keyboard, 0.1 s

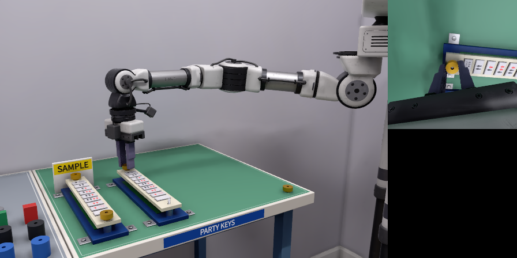R -186 311 949, 2 100 -1, 76 -2 -65, 24. Base. Camera 1186, 0 22 98, 100 1 0

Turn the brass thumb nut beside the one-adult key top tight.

> z15
